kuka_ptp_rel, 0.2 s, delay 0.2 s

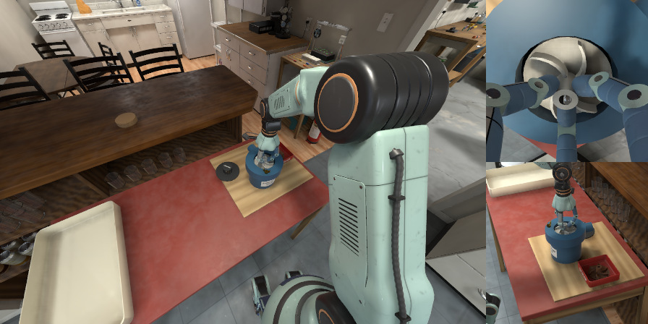R joints -5 27 96 0 49 51, 506 43 172, 1 1 -100, 69 -73 0, 15, tips 0 -16 146, 12 6 145, -14 8 145. Torso joints 277. Base. Camera 46 200 731, 63 -8 -78, -13 -99 0

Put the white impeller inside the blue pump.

PTP_REL {A1 0.00, A2 0.08, A3 -0.12, A4 0.00, A5 0.06, A6 0.00}
GRIP(0.2)
SET_thumb({thumb_x 0.0, thumb_y -3.4, thumb_z 2.0})
SET_index({index_x 3.1, index_y 0.3, index_z 3.2})
SET_middle({middle_x -4.7, middle_y 2.3, middle_z 3.9})
